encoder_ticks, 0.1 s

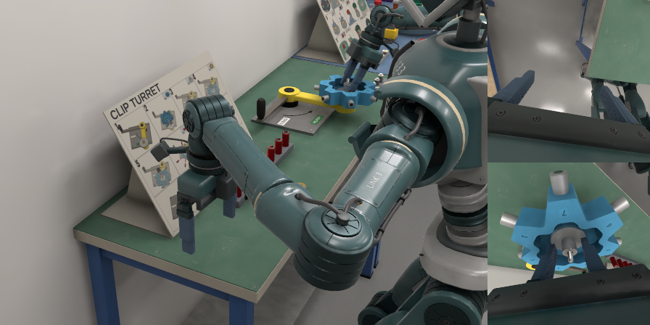R joints 74 90 -81 98 -73 65 133, 420 -454 110, 26 31 -91, -77 64 0, 42. L joints 111 98 -99 125 -86 100 -152, 301 418 181, 1 0 -100, 0 -100 0, 110. Torso joints 416. Base. Camera -195 1113 798, 46 -74 -50, -85 -53 1
2889,3074,1121,3161,1214,2792,3559,42,3310,3160,918,3472,1072,3191,319,110,416,0,0,2048

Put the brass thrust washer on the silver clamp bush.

2894,3077,1128,3166,1214,2802,3564,42,3310,3160,918,3472,1072,3191,319,110,416,0,0,2048
